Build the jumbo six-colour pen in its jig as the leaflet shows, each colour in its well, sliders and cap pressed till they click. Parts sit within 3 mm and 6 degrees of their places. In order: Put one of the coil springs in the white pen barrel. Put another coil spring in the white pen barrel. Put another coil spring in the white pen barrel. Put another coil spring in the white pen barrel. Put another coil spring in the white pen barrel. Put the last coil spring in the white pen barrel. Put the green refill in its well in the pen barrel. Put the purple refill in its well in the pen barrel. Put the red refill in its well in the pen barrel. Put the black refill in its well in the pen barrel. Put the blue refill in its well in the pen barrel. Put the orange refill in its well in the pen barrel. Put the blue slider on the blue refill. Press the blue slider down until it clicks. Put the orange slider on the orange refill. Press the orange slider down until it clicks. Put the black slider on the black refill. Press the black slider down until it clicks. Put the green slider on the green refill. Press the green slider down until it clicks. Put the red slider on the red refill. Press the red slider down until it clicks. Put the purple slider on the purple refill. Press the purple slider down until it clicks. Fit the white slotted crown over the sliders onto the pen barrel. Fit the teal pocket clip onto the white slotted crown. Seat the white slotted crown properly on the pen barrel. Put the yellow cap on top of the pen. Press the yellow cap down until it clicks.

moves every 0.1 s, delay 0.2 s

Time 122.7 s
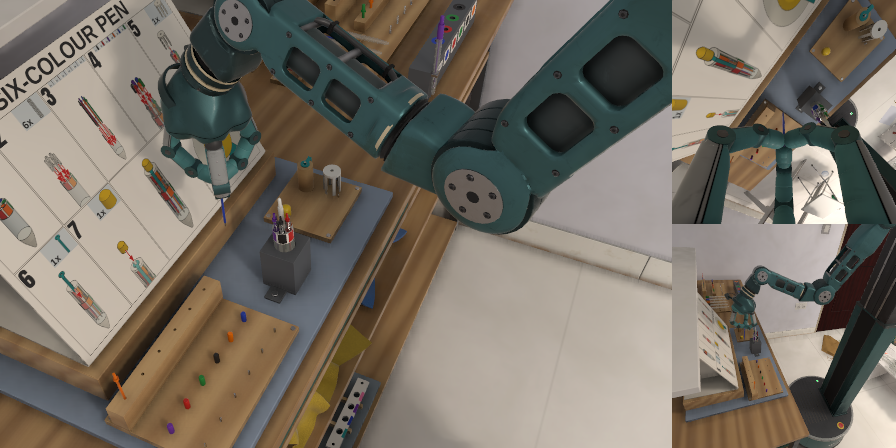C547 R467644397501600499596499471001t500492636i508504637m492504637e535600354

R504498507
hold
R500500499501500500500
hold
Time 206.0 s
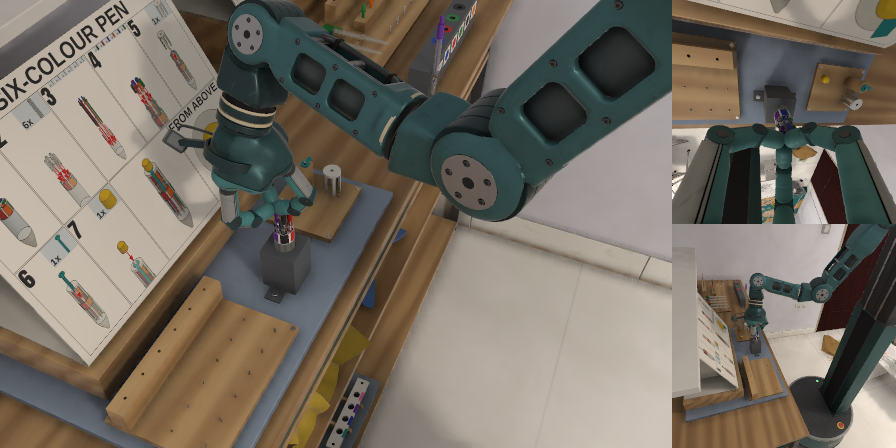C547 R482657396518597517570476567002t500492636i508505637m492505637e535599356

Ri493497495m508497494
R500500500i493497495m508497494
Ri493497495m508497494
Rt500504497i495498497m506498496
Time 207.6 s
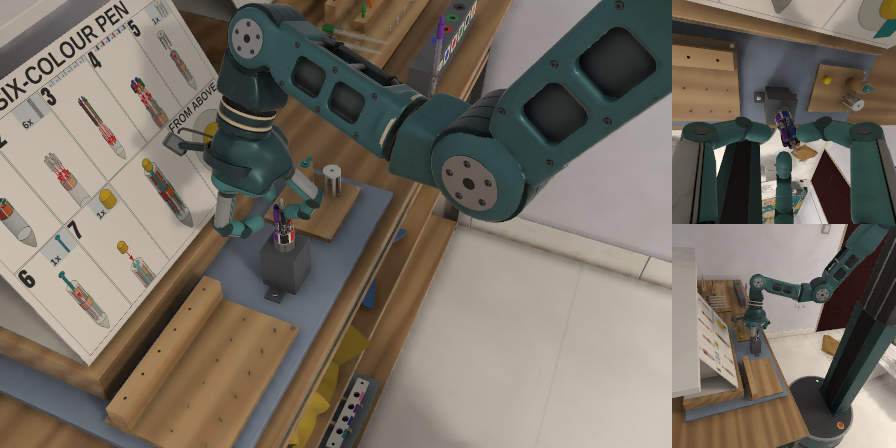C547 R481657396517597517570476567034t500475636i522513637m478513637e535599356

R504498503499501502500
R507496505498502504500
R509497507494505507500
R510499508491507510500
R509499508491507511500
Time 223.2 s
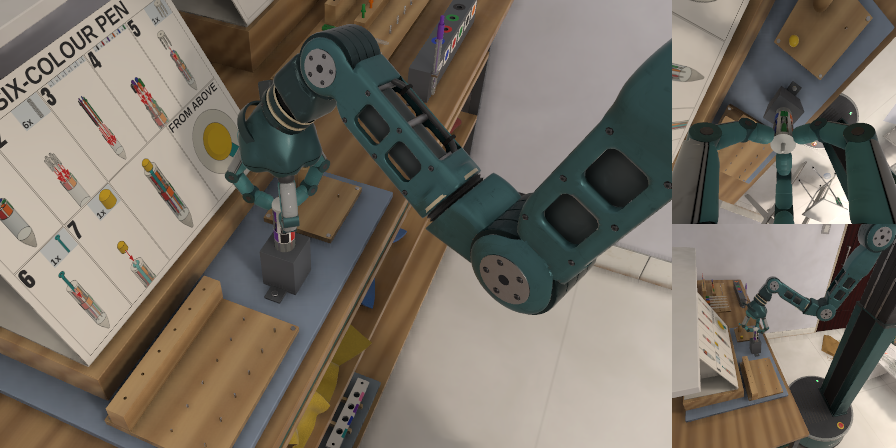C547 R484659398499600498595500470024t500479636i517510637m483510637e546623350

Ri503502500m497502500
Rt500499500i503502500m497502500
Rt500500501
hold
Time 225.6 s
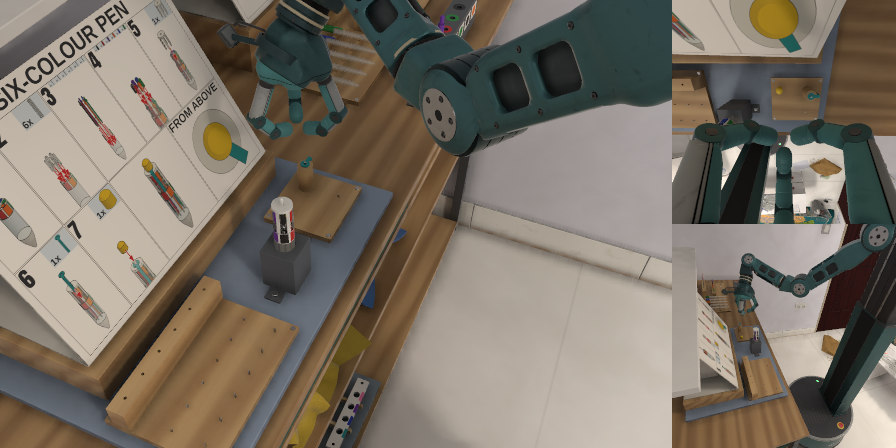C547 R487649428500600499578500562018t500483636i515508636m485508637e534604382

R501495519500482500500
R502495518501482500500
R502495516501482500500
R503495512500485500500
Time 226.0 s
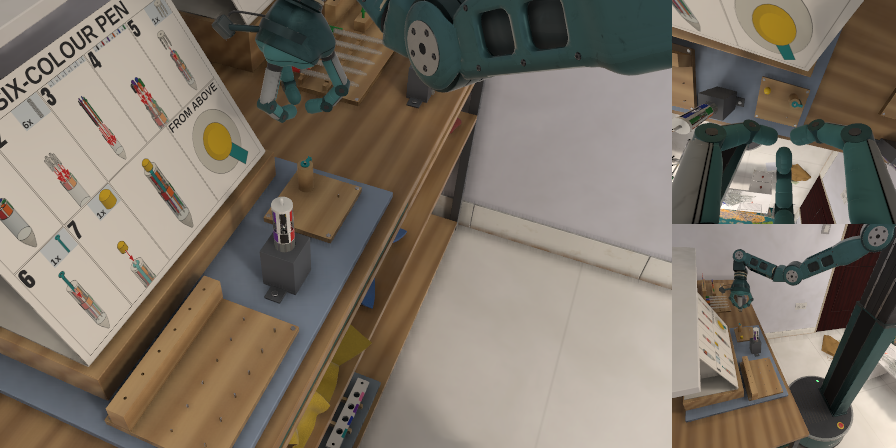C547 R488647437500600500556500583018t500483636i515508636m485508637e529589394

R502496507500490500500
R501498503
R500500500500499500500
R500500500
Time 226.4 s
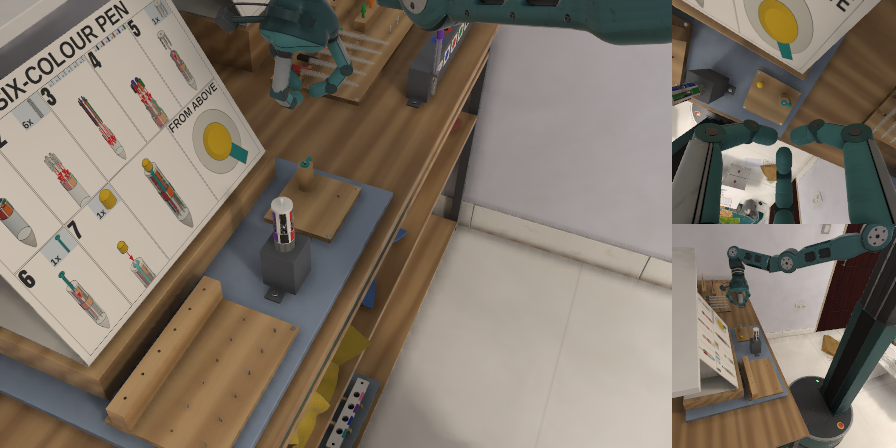C547 R489646441500600500542500591018t500483636i515508636m485508637e527580399

R500500500
hold
R500501499
R500506499e500508499
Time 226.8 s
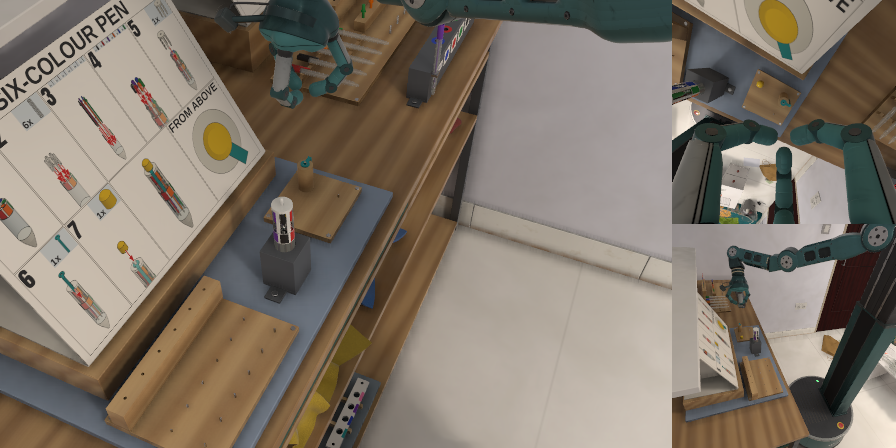C547 R489646441500600500542500591018t500483636i515508636m485508637e527579400

R500513500e500515500
R500520500e500520500
R500525501e499519501
R500527500e499519501
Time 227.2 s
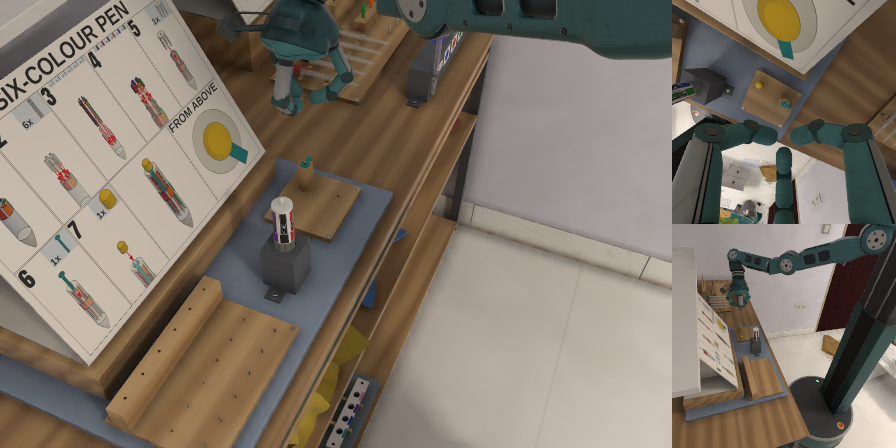C547 R489651441500600500542500591018t500483636i515508636m485508637e527585399

R500523500e499519500
R500520500e500519500
R500519500e500519500
R500518500e500520500
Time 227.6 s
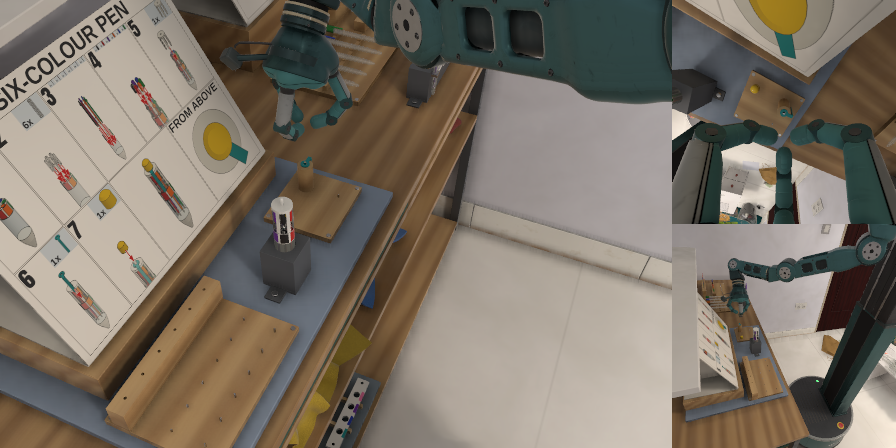C547 R489662441500600500542500591018t500483636i515508636m485508637e527593400

R500518500e500521500
R500519500e500521500
R500519500e500521500
R500514500e500522499
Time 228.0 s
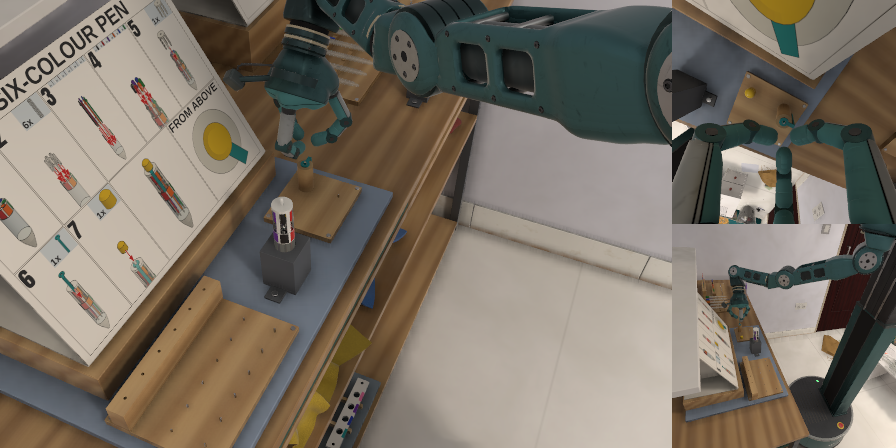C547 R489670441500600500542500591018t500483636i515508636m485508637e527602400

Re500514499
hold
hold
hold
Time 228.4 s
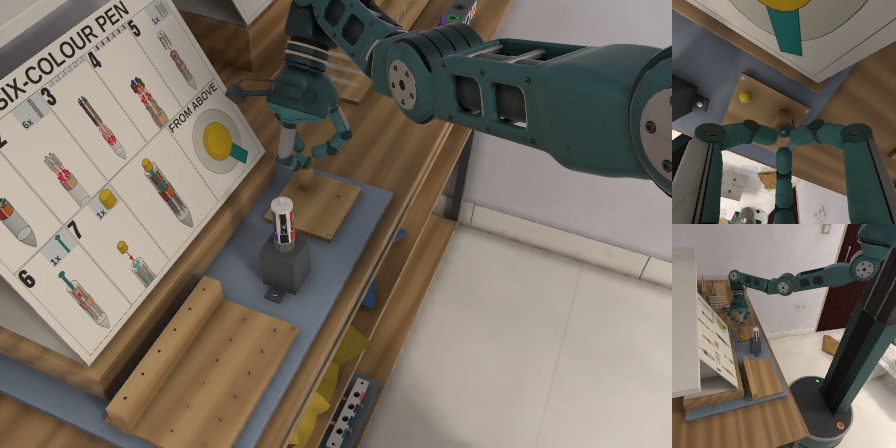C547 R489673441500600500542500591018t500483636i515508636m485508637e527608399

hold
R500501500500505500500t500501500m501500500
R500501500500510500500
R500501500500515500500
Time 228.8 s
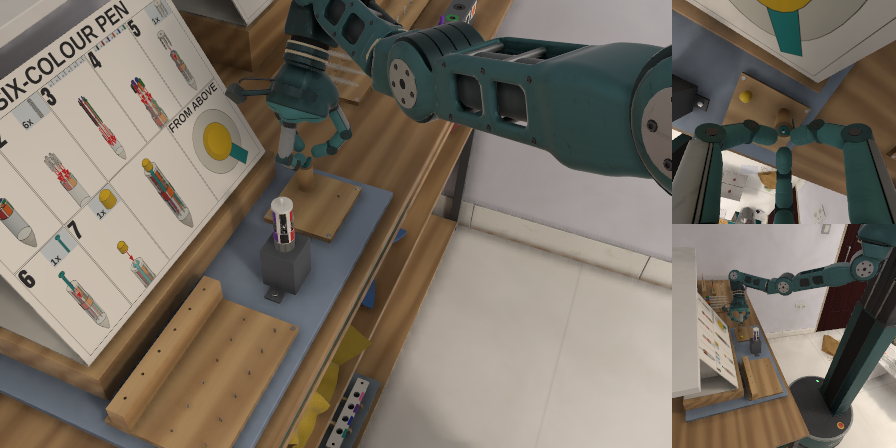C547 R489673441500600500544500590017t500483636i515508636m485508637e528609399

R500501500500517500500
R500501500500519500500
R500502500500519500500
R500502500500519500500
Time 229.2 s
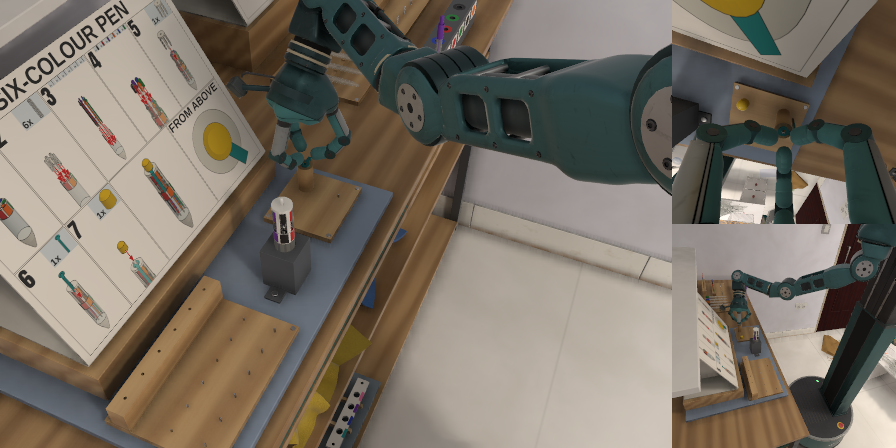C547 R489674441501600500565500576016t500484636i515508636m486508637e530615396

R500501499500519500500
R500501500501519500500
R500502500501519500500
R500502500500519500500
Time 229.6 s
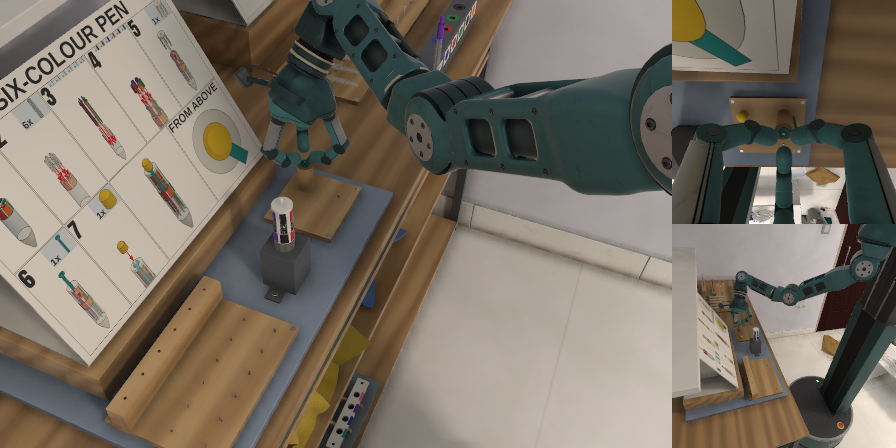C547 R489674441501600499582500558016t500484636i515508636m486508637e532620393

R500501499500519500500
R500501500500519500500
R500502500500519500500
R500501500500519500500
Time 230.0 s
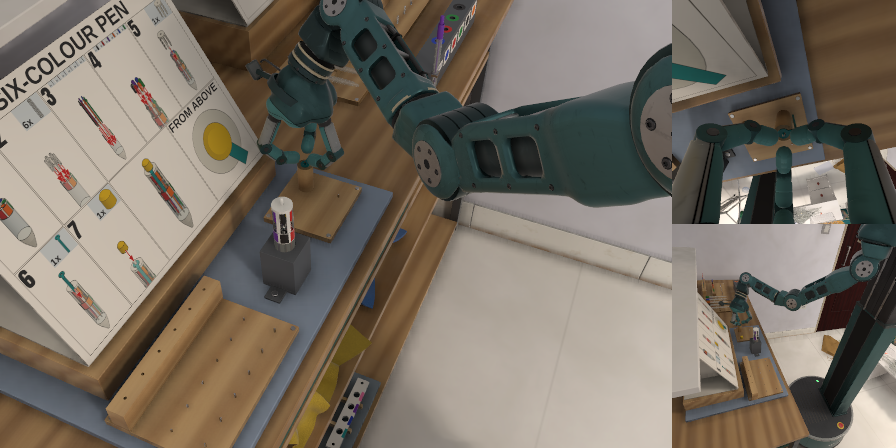C547 R489675441501600500595499532016t500484636i515508636m486508637e535626389

R500501499501519500500
R500501499501519500500
R500501500500519500500
R500501500500518500500
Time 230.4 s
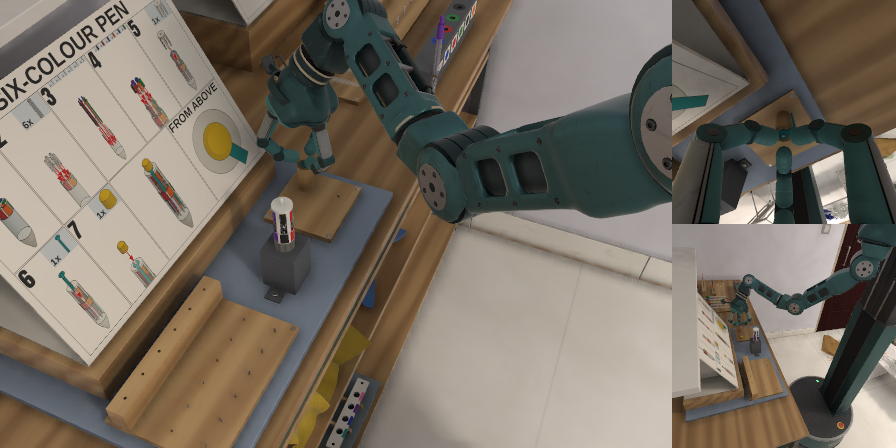C547 R489675441500600500600500500016t500484636i515508636m486508636e536632384

R500502500500518500500
R500502499500519500500
R499501500500519500500
R500501500500519500500
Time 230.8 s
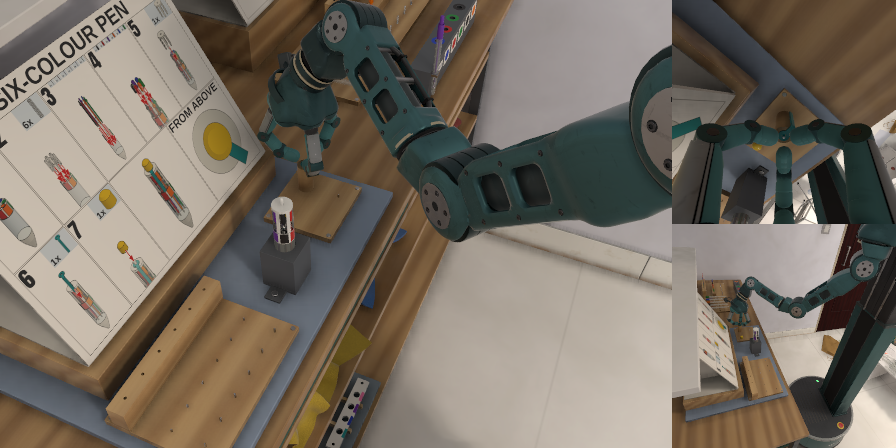C547 R489676441500600499596500472016t500484636i515508636m486508637e537635380

R500501500501519500500
R500501500501519500500
R500502499500519500500
R500501500500518500500
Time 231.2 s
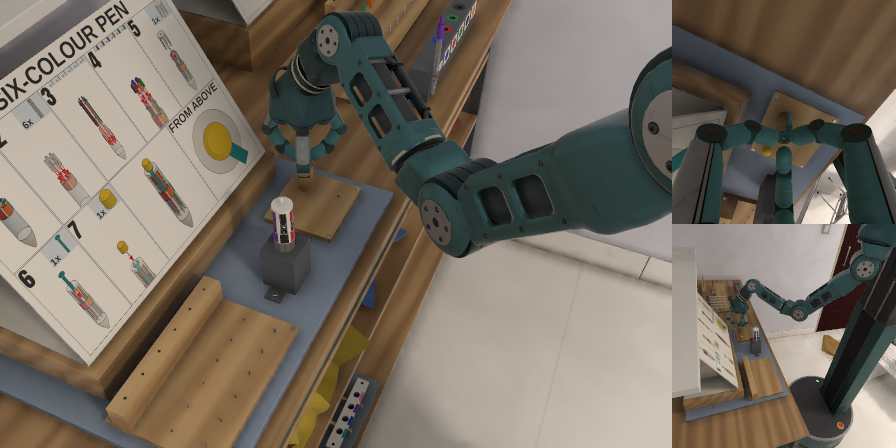C547 R488676441500600500586500449016t500484636i515508636m486508636e537636378

R499501500500516499500
R500503500500511499500
R500505500500505500500
hold
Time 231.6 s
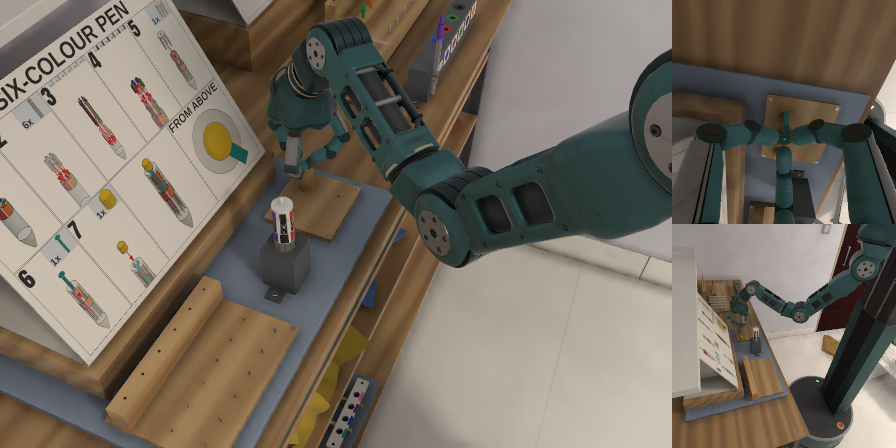C547 R488677441500600500570500429016t500484636i515508636m486508636e536637375

hold
Rt500502500i498499500m502499500
Rt500504500i496498500m504498500
hold
Rt500504500i496498500m504498500
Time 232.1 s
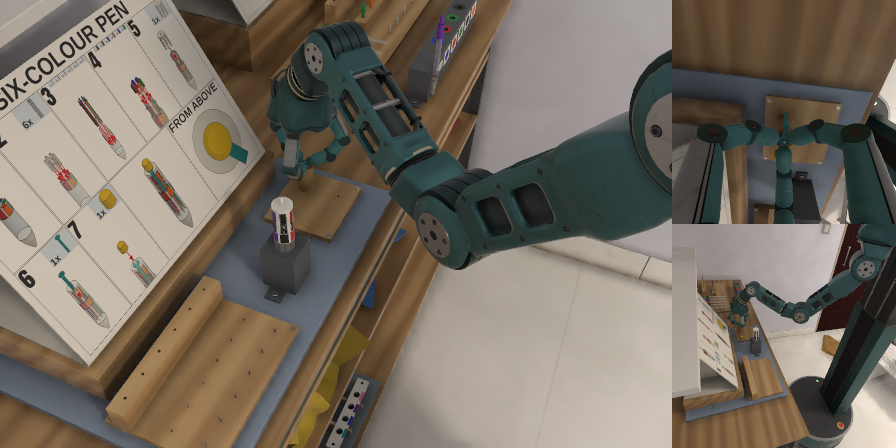C547 R488678441500600500569500427014t500485636i514508636m487508636e536638375

Rt500504500i496498500m504498500
Rt500499500i499500500m501500500
Rt500501498i497498497m503498497
Rt500502497i496497496m504497496
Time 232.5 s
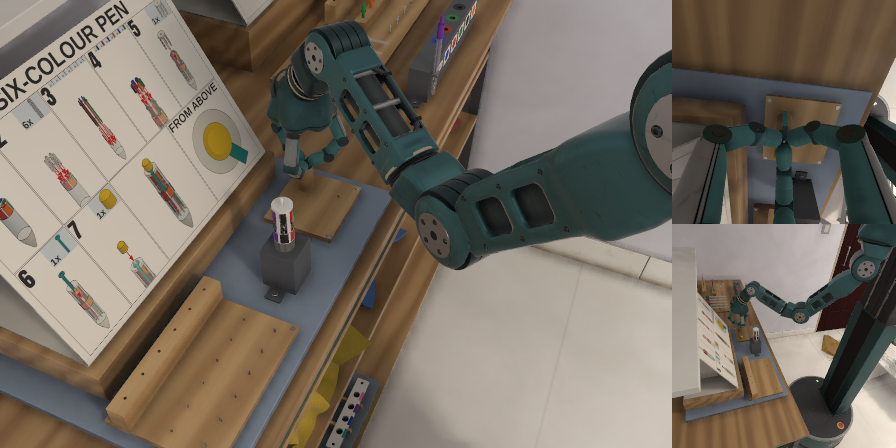C547 R488678441500600500569500427008t500488637i511507637m489506637e536638375

hold
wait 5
R500499500
R500492500e500492499
R500483500e500483500
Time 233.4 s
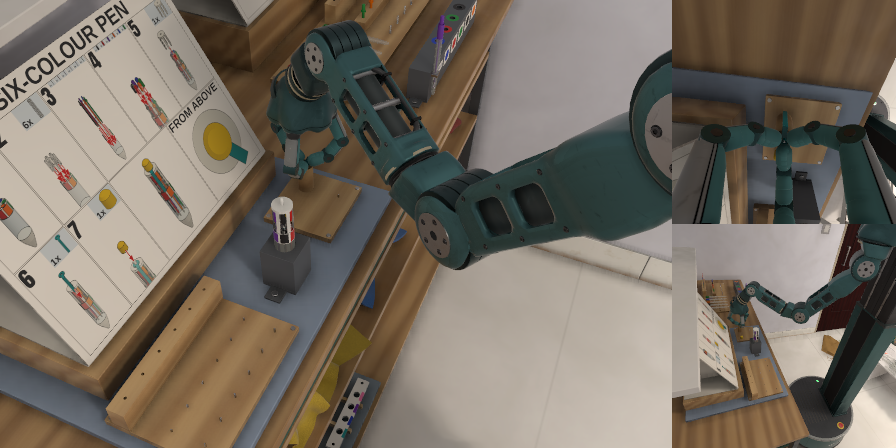C547 R488678441500600500569500427008t500487636i511506636m490506636e536638375

R500477500e500478500
R500477500e500478500
R500479500e500479500
R500487500e500484499
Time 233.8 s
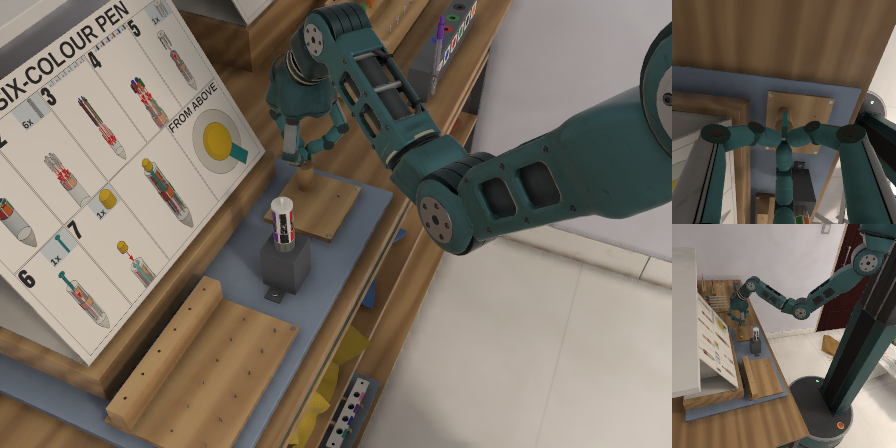C547 R489669441500600500569500427008t500487636i511506636m490506636e536629375

hold
R500500500
hold
hold
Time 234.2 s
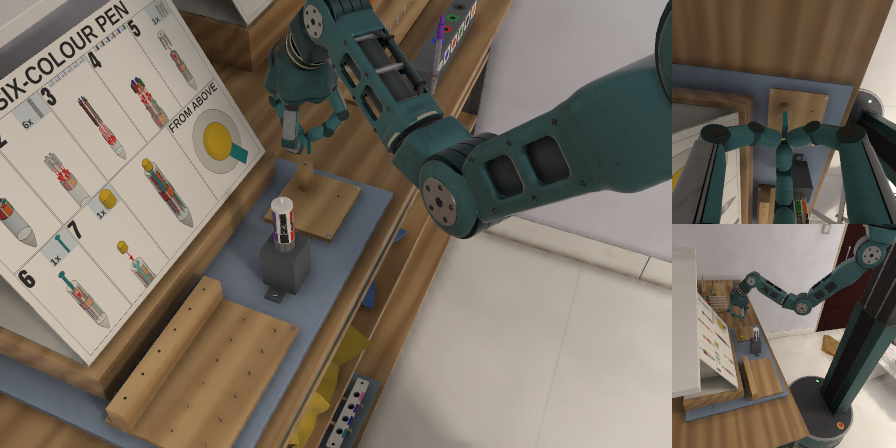C547 R489666441500600500569500427008t500487636i511506636m490506636e536625375

hold
R500497493500496500500
R500495486500491500500
R501492478500486500500
R501489473500483500500
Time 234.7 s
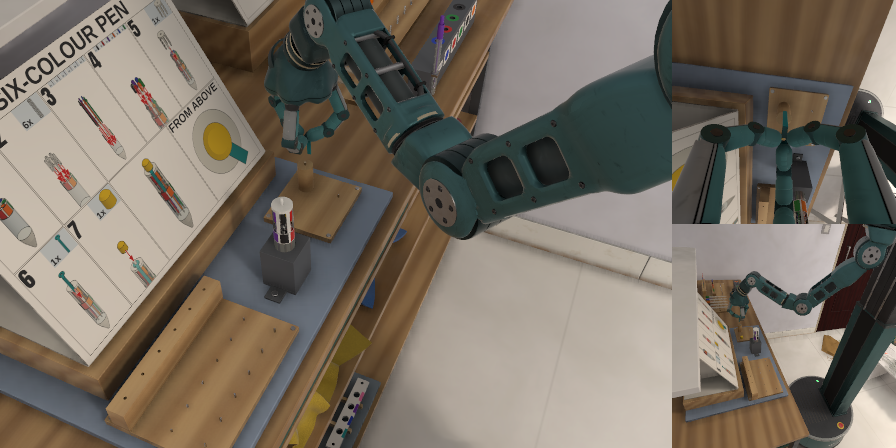C547 R489665439500600500572500430008t500487636i511506636m490506636e536627373

R501489470500481500500
R501489469500480500500
R501489470500480500500
R502489470499481500500
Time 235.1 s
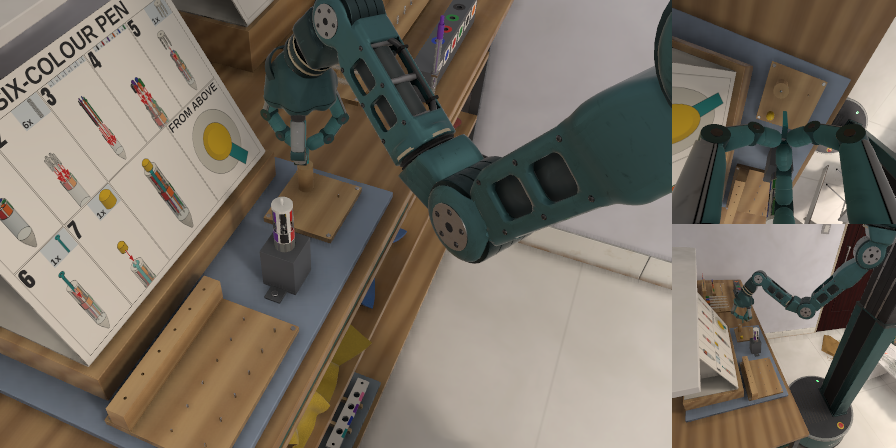C547 R489661429500600500585500447008t500487636i511506636m490506636e538630369

R501489470499481500500
R501489470499480500500
R501490470499480499500
R501490470499481499500
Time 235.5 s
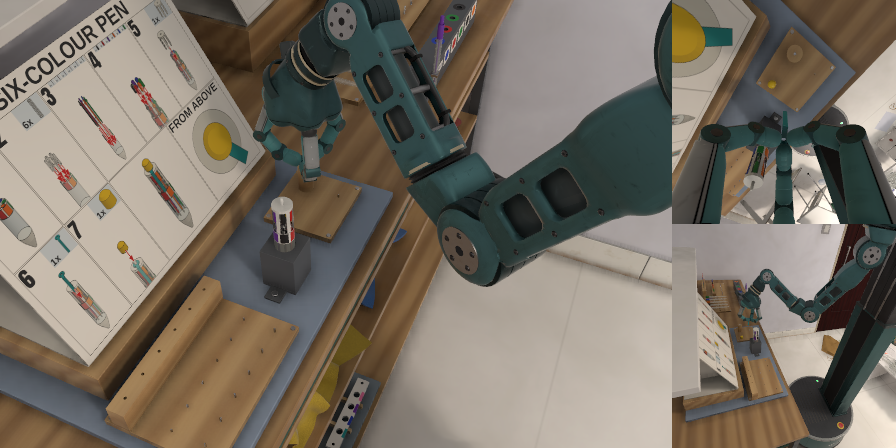C547 R490656414500600501598501478008t500487636i511506636m490506636e541633364

R500491470500481500500
R500493470500481500500
R500497475499485500500
R499498482499489500500
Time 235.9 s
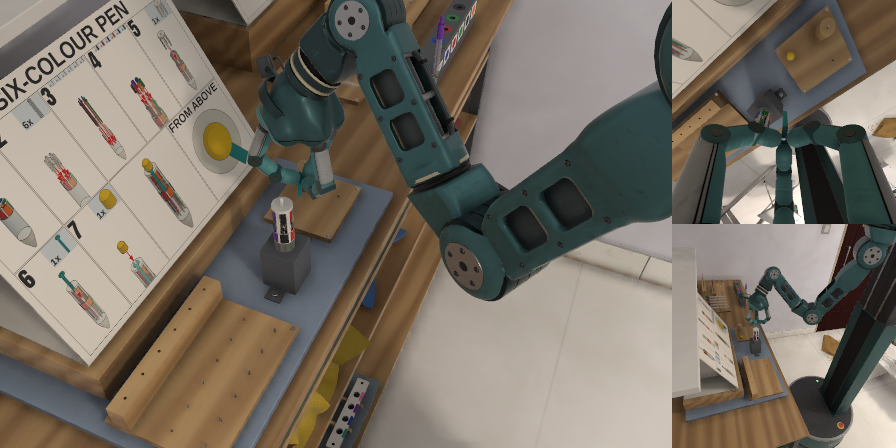C547 R490652401500600501600500507008t500487636i511506636m490506636e541634360

R499499491499494500500
hold
Ri497497497m503497497
Ri497497497m503497497
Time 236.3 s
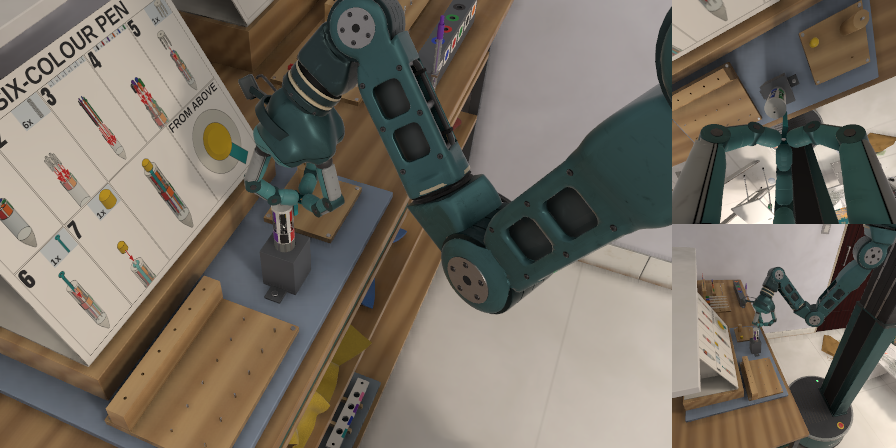C547 R490651394500600501598500521008t500487636i511506636m490506636e541635359

Ri497497497m503497497
Ri497497497m503497497
Ri497497498m503497498
Ri497497498m503497498
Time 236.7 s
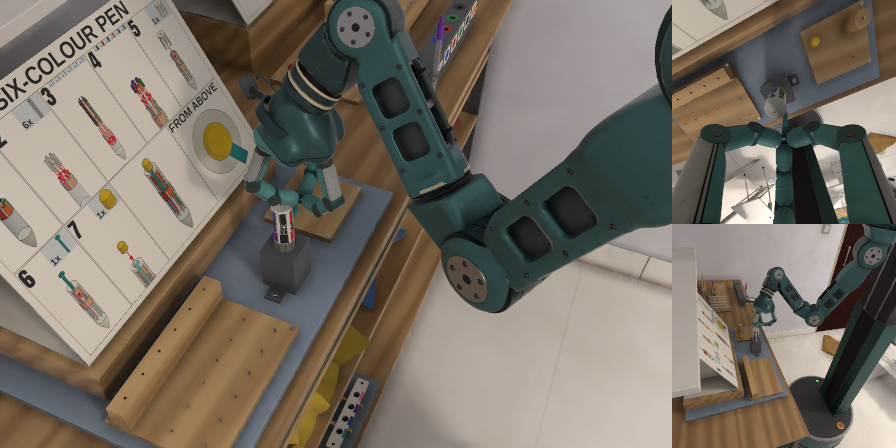C547 R490651394500600500598500521009t500487636i511506636m490506636e541635359

Ri497497498m503497498
Ri497497497m503497497
R499500500i497497497m503497497
R496501502i497497497m503497497
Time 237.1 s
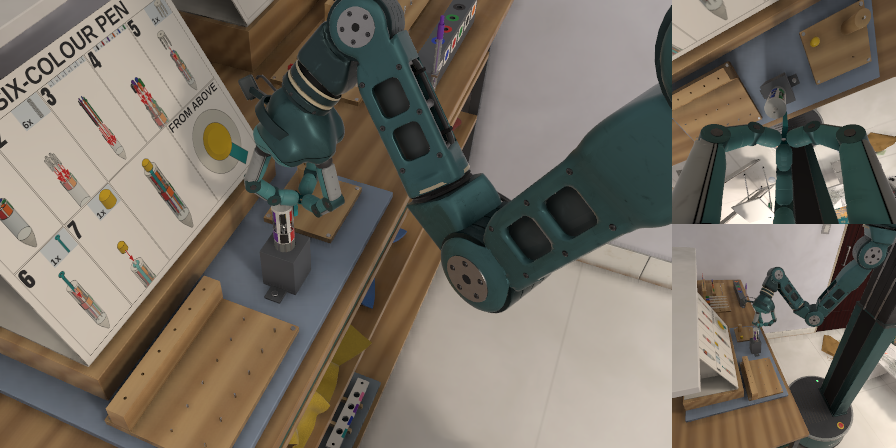C547 R490651394500600500598500521009t500487636i511506636m490506636e541635359

R493501503i497497498m503497498
R489501505i497497498m503497498
R486502507i497497498m503497498
R487502507i497497498m503497498
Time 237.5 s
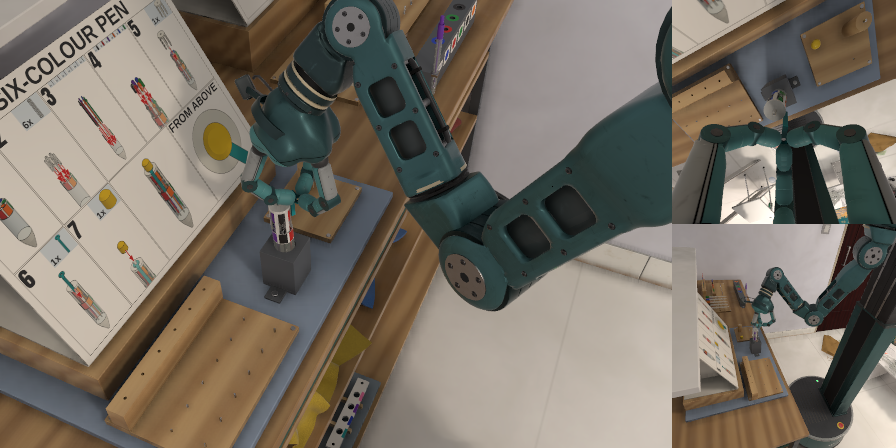C547 R488651395500600500598500521009t500487636i511506636m490506636e539634360

R491501505t500502499i497498498m503498498
R496502502500499500500i498499499m502499499
R499503500t500502502i498499502m502499502
R500504500500500500500t500502502
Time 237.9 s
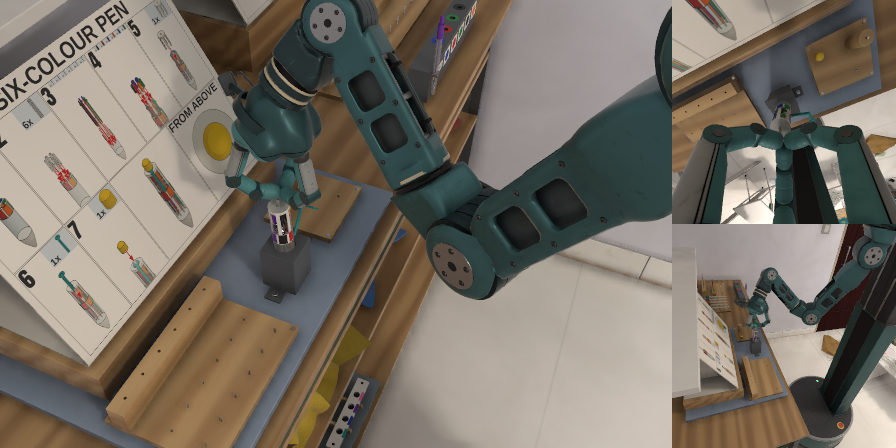C547 R484652398500600500598500521002t500490634i508505634m493504634e537632362

R500505500t500503502i497498502m503498502
R500505500t500504500i496498500
R500504500t500502499i497498498m503498498
Rt500503498i494497495m506496495
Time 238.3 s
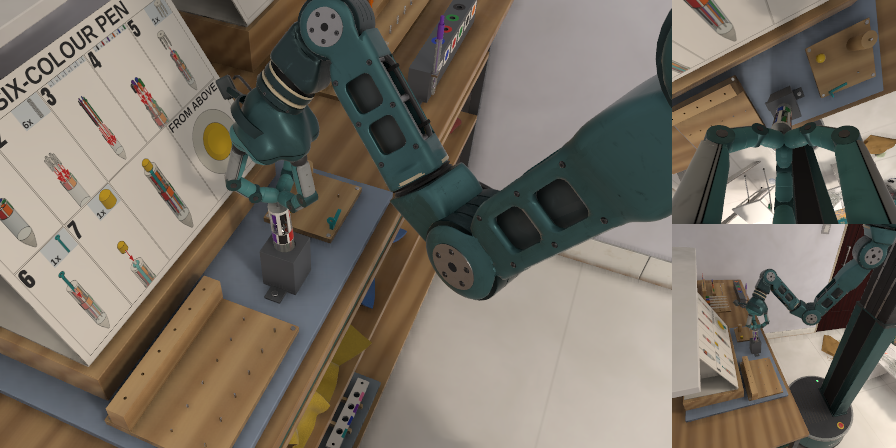C547 R483654398500600500598500522000t500492636i508504637m493504637e537633361

Rt500503498
R499500501500500500500
hold
R500501500
